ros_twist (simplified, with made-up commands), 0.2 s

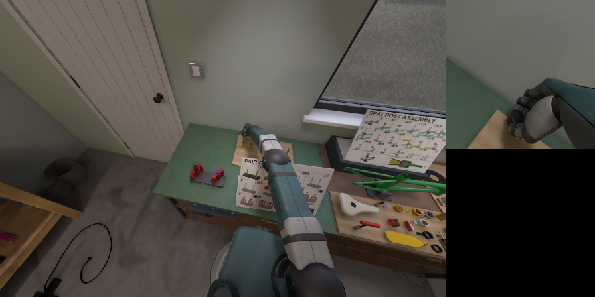R 775 387 48, 10 24 -97, 96 23 16, 20, tips 14 30 124, 24 65 126, 6 65 125. Base. Head 25 52. Camera 8 205 858, 56 26 -79, 42 -91 0

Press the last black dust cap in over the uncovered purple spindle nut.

twist: {linear: {x: -0.064, y: 0.012, z: 0.094}, angular: {x: 0.01, y: 0.00, z: 0.09}}
gripper: {position: 0.005}
thumb: {thumb_x: 0.000, thumb_y: 0.000, thumb_z: 0.000}
index: {index_x: 0.000, index_y: 0.000, index_z: 0.000}
middle: {middle_x: 0.000, middle_y: -0.006, middle_z: 0.000}
cmd_vel: {linear: {x: 0.000, y: 0.000}, angular: {z: 0.00}}
head: {pan: 0.00, tilt: 0.00}
